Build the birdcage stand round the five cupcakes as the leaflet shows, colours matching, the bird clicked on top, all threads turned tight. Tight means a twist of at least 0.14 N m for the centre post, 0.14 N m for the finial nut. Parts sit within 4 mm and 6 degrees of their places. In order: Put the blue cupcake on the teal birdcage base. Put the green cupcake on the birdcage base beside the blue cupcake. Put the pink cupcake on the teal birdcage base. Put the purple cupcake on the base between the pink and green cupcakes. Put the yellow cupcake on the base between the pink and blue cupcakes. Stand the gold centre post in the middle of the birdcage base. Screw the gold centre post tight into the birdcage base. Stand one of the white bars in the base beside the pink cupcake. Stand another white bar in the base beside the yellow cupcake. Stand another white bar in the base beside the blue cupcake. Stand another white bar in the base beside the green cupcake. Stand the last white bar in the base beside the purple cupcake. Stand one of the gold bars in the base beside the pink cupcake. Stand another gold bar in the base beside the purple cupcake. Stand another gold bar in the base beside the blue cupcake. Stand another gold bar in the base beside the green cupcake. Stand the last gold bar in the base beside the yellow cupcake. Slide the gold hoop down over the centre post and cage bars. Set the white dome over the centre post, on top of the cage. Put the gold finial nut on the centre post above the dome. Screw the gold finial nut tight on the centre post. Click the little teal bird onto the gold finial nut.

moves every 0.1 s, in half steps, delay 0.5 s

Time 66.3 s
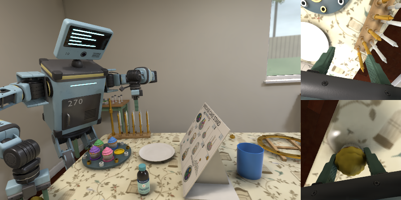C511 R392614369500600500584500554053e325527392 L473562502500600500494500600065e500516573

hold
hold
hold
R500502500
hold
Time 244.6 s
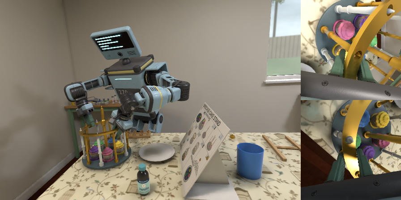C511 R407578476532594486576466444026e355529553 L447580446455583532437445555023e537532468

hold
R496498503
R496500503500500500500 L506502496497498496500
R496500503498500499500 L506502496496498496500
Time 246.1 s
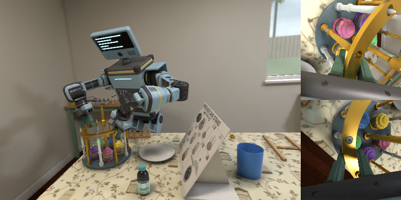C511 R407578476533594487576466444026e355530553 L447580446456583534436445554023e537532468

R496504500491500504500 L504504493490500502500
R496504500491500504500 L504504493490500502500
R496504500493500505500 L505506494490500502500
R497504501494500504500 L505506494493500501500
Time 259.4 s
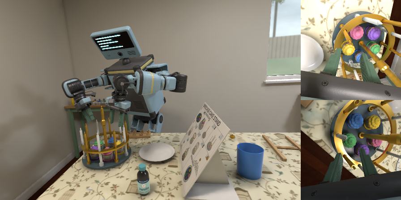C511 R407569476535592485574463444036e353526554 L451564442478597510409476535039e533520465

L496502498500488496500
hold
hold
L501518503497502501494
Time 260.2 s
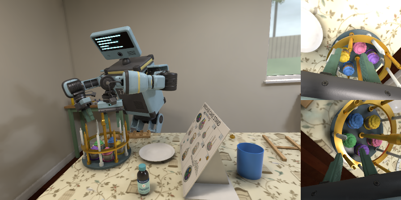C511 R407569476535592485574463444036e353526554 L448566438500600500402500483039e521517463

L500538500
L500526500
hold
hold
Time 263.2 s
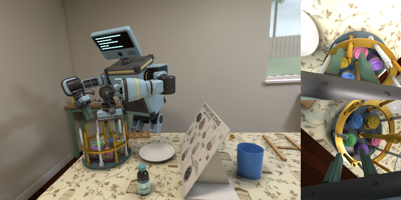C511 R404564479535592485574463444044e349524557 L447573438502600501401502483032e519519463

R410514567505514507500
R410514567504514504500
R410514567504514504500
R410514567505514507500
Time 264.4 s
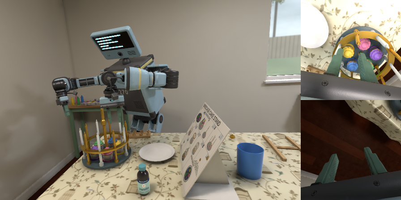C511 R349570519517597484556477420056e325522604 L451561441502600502402502483032e523515463

R410514567506516505500
R410514567504514504500
R410512567504514504500e505488538
R412512568506514505500
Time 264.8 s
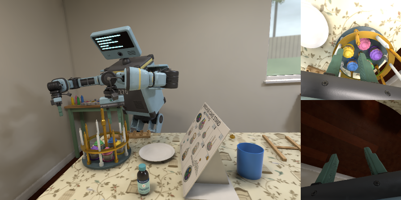C511 R327573536512599487547483413056e324521622 L451561441502600502402502483032e523515463

R412512568506514505500
R412514568507516504500
R409514568507516504500
R410514567507514504500
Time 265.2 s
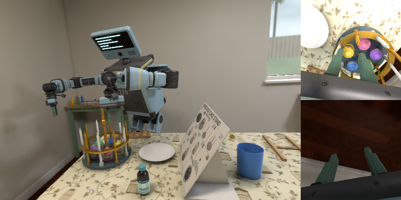C511 R310576549508599490538488408056e325521629 L451561441502600502402502483032e523515463

R413512566506514505500
R420510560506514505500
R434510550505510503500
R453508535504506502500
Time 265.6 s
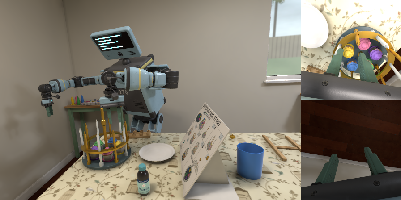C511 R291579563504600494528493404056e326520635 L451561441502600502402502483032e523515463

R475504519504504502500
hold
R500500500
hold
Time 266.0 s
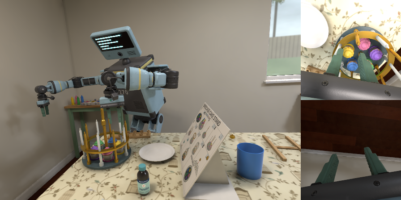C511 R272581578501600498518498402056e326521634 L451561441502600502402502483032e523515463

hold
B500498502
B501496507
B501494513
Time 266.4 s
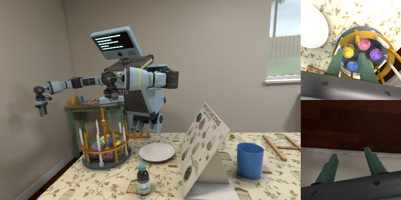C511 R266582583500600500514500401056e326521631 L451561441502600502402502483032e523515463

B502492518
B502489523
B503486528
B504483533
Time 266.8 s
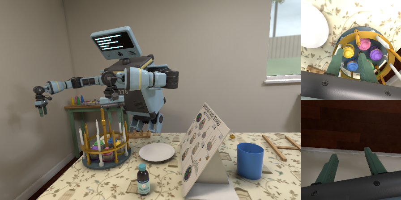C511 R266582582500600501515501401056e325521631 L451561441502600502402502482032e523515463

B504481538
B505480543
B505478548
B506475552
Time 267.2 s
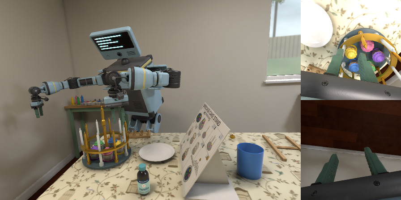C511 R263582571500600501521501402056e320521625 L457561442502600502403502476032e526515468

B507473556
B507471560
B507470563
B508468566
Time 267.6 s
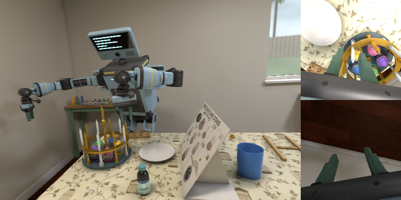C511 R259582550500600500532500405056e310521611 L466561445501600502406502465032e532515478

B509466570
B509465573
B510464575
B510463577
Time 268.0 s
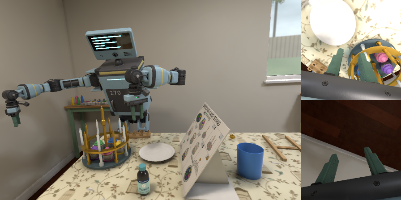C511 R257582519500600501548500412056e298521589 L480561450501600503414502449032e539515494

B510463578
B510462580
B511461582
B511461583
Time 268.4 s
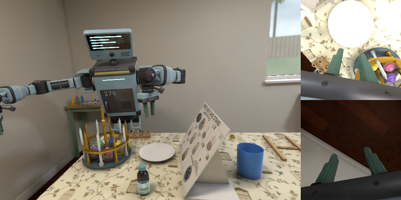C511 R263582480500600500565500424056e288521558 L495561461500600503426502432032e544515515

B511461583
B511460584
B511460584
B510460583
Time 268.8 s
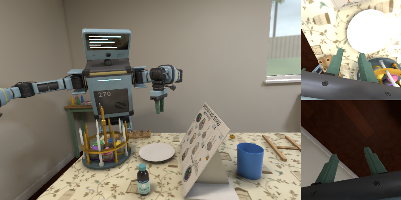C511 R282582435500600500583500445056e286521512 L511561478500600503447502415032e543515546

B510461582
B510462581
B510462579
B510463577
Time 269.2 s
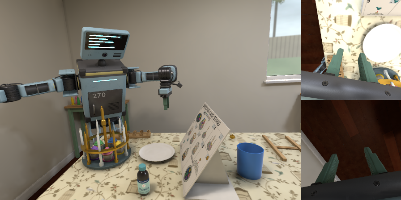C511 R310582398500600500594500467056e295521474 L521561497499600503470502405032e535515571

B510464575
B509465573
B509466570
B508468567
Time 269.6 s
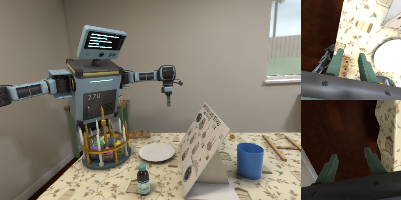C511 R346582371500600500600501491056e312521440 L526561518498600502494502400032e522515593

B508470564
B507471560
B507473556
B506475553
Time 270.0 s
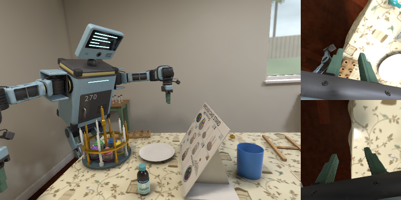C511 R382582354499600500599501513056e334521414 L526561537498600502516502401032e505515609

B505477549
B505479544
B504481539
B504483534
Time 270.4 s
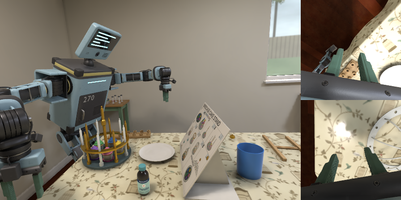C511 R411582347499600500596501529056e351521400 L524561550498600502532502405032e493515617

B503486529
B503488524
B502491520
B501493514
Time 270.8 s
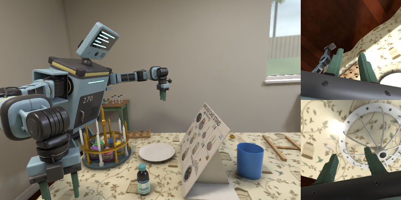C511 R439582344499600500590501543056e375521387 L519561563497600501546502411032e476515625

B500496509
hold
hold
hold
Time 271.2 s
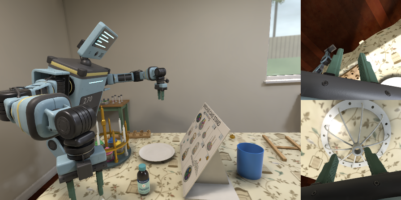C511 R454582345499600500587501550056e386521382 L516561569497600501553502415032e469515628

hold
hold
R498516495
R497534492
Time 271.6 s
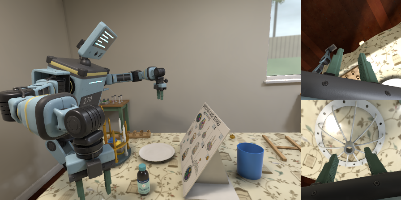C511 R456582345499600500586500552056e388521381 L515561570497600501554502416032e467515628

R497546492
R499548493
R498542495501500498500
R498532499
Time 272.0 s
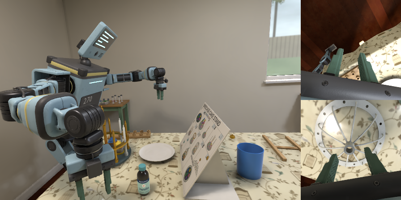C511 R456583345500600500586500552056e388521382 L515561570497600501554502416032e467515628

R500516500
hold
hold
hold
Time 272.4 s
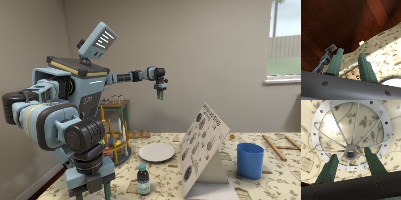C511 R456593343500600500586500552056e390525382 L515561570497600501554502416032e467515628

hold
hold
R501498503
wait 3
R500500500500500500460
